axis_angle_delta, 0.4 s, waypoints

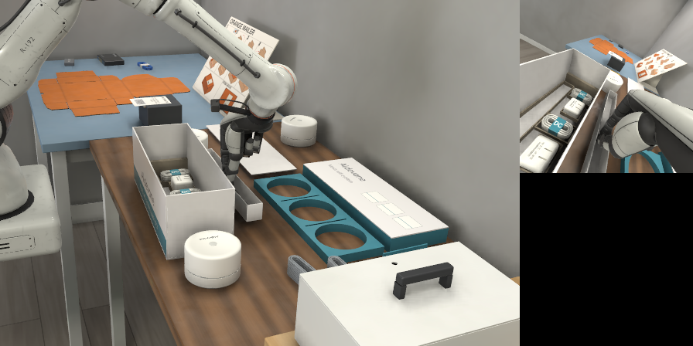R 585 39 60, -12 1 -99, 9 100 0, 0, tips 21 57 177, 23 75 178, 9 64 89, -14 60 80, -31 60 72. Base. Camera 119 -1203 655, 37 84 -41, 92 -38 5

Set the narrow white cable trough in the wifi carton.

position: -1.9 -0.4 12.0; rotation: 0.08 0.93 -0.36 1.4; gripper: 0.0; thumb: 0.1 1.4 -0.5; index: 0.2 -1.5 -0.6; middle: 0.0 0.0 0.0; ring: 0.0 0.1 0.0; little: 0.1 0.0 0.0
base: 0.0 0.0 0.0
